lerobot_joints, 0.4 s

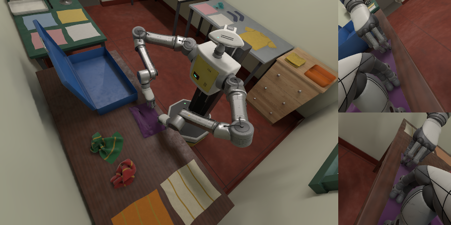R joints 73 64 -82 129 81 -39 -1, 512 -93 796, 0 1 -100, 15 99 1, 42, tips 14 22 134, 26 80 135, 7 79 135, -11 43 71. L joints 91 64 -102 125 100 -27 -18, 526 111 796, 0 -1 -100, -6 100 -1, 41, tips 14 -22 134, 26 -80 135, 7 -80 135, -11 -43 71. Torso joints 580. Base. Camera 905 474 1776, -40 -36 -84, -81 58 14
{"right_j1.pos": 72.8, "right_j2.pos": 64.1, "right_j3.pos": -82.1, "right_j4.pos": 129.4, "right_j5.pos": 80.9, "right_j6.pos": -39.4, "right_j7.pos": -0.7, "right_grip.pos": 40, "right_thumb_x.pos": 13.8, "right_thumb_y.pos": 21.6, "right_thumb_z.pos": 133.9, "right_index_x.pos": 25.5, "right_index_y.pos": 79.7, "right_index_z.pos": 135.0, "right_middle_x.pos": 7.0, "right_middle_y.pos": 79.3, "right_middle_z.pos": 135.0, "right_ring_x.pos": -10.8, "right_ring_y.pos": 43.2, "right_ring_z.pos": 71.4, "left_j1.pos": 90.7, "left_j2.pos": 64.3, "left_j3.pos": -102.3, "left_j4.pos": 125.0, "left_j5.pos": 99.8, "left_j6.pos": -26.6, "left_j7.pos": -18.5, "left_grip.pos": 40, "left_thumb_x.pos": 13.9, "left_thumb_y.pos": -21.9, "left_thumb_z.pos": 133.9, "left_index_x.pos": 25.6, "left_index_y.pos": -79.6, "left_index_z.pos": 135.2, "left_middle_x.pos": 7.0, "left_middle_y.pos": -79.6, "left_middle_z.pos": 135.3, "left_ring_x.pos": -10.8, "left_ring_y.pos": -43.2, "left_ring_z.pos": 71.0, "t1.pos": 579.5, "forward.pos": 0.0, "left.pos": 0.0, "turn_left.pos": 0.0}

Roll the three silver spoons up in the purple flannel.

{"right_j1.pos": 72.5, "right_j2.pos": 63.5, "right_j3.pos": -82.1, "right_j4.pos": 129.0, "right_j5.pos": 80.5, "right_j6.pos": -39.2, "right_j7.pos": -0.4, "right_grip.pos": 20, "right_thumb_x.pos": 15.2, "right_thumb_y.pos": 39.9, "right_thumb_z.pos": 130.0, "right_index_x.pos": 24.5, "right_index_y.pos": 71.8, "right_index_z.pos": 133.5, "right_middle_x.pos": 6.5, "right_middle_y.pos": 71.5, "right_middle_z.pos": 132.4, "right_ring_x.pos": -10.8, "right_ring_y.pos": 43.2, "right_ring_z.pos": 68.4, "left_j1.pos": 90.4, "left_j2.pos": 63.8, "left_j3.pos": -102.3, "left_j4.pos": 124.8, "left_j5.pos": 99.3, "left_j6.pos": -26.2, "left_j7.pos": -18.0, "left_grip.pos": 18, "left_thumb_x.pos": 15.3, "left_thumb_y.pos": -40.7, "left_thumb_z.pos": 130.0, "left_index_x.pos": 24.5, "left_index_y.pos": -70.8, "left_index_z.pos": 133.7, "left_middle_x.pos": 6.5, "left_middle_y.pos": -70.2, "left_middle_z.pos": 132.7, "left_ring_x.pos": -10.8, "left_ring_y.pos": -43.2, "left_ring_z.pos": 68.0, "t1.pos": 579.1, "forward.pos": 0.0, "left.pos": 0.0, "turn_left.pos": 0.0}
